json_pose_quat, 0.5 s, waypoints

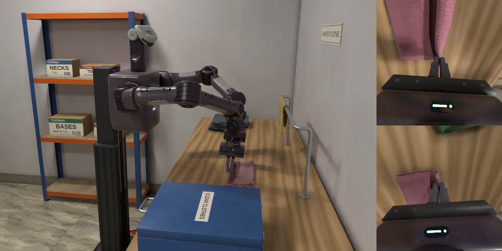R 510 -112 67, -11 0 -99, -99 0 11, 4. L 511 113 68, -10 0 -99, -99 0 10, 4. Base. Camera 599 -1599 674, -18 95 -26, 98 18 0
{"right": {"position": [0.510, -0.112, 0.067], "rotation": [0.038, 0.707, -0.706, -0.037], "gripper": 0.004}, "left": {"position": [0.511, 0.113, 0.068], "rotation": [0.036, 0.707, -0.706, -0.037], "gripper": 0.004}, "base": [0.000, 0.000, 0.000]}

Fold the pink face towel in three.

{"right": {"position": [0.540, -0.112, 0.066], "rotation": [0.059, 0.705, -0.704, -0.058], "gripper": 0.003}, "left": {"position": [0.539, 0.114, 0.067], "rotation": [0.055, 0.705, -0.704, -0.057], "gripper": 0.003}}
